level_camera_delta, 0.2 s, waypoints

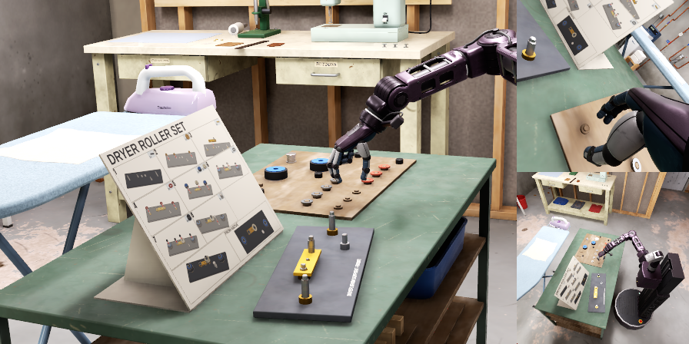R 179 529 1819, 0 100 -1, -100 0 -7, 41, tips 12 12 104, 20 66 106, 5 66 105, -9 34 55, -18 33 49. Base. Camera 609, -1 27 96, 100 5 0

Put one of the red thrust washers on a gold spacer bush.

R517506553501495500499t500499500m500501500r500500499l500500500 B500500500
